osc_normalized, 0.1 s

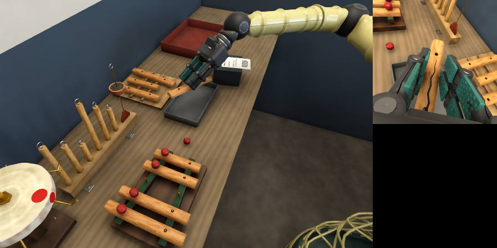R 789 -343 129, 55 60 -57, 73 -68 -1, 26. Base. Camera 667 278 592, 14 -66 -73, -98 -21 0

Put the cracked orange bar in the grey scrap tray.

[0.004, -0.025, -0.078, -0.009, 0.004, 0.044, 1.00, 0.000, 0.000, 0.000]
